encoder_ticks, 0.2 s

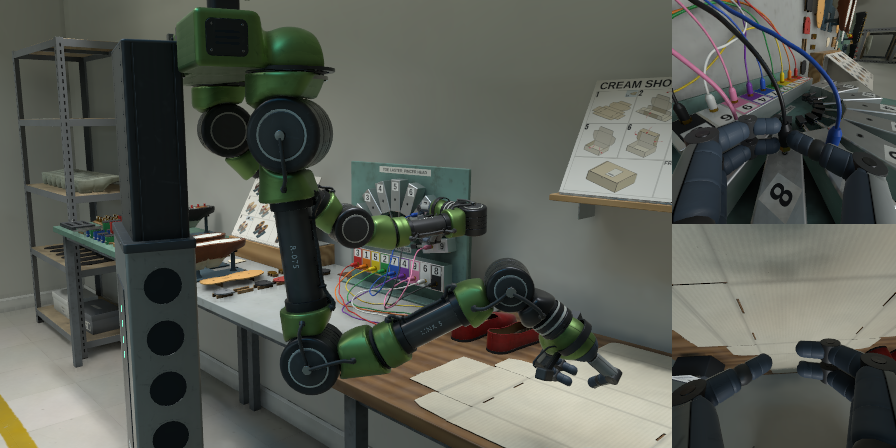R joints 35 0 121 0 -69 -132, 516 -440 124, 55 20 -81, -35 94 0, 23, tips 0 -20 130, 12 20 130, -12 20 130. L joints -6 46 50 -97 -102 -96, 694 375 233, -8 82 -56, -7 56 83, 5, tips 0 11 127, 12 -11 130, -12 -11 131. Torso joints 597. Base. Camera -255 -1171 564, 40 90 -17, 92 -40 -1
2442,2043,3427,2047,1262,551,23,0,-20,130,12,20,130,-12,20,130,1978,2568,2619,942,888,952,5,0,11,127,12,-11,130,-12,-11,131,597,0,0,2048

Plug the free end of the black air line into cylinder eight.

2442,2043,3426,2047,1262,551,23,0,-20,130,12,20,131,-12,19,130,1982,2594,2570,948,890,976,0,0,-1,121,12,5,118,-12,6,117,597,0,0,2048
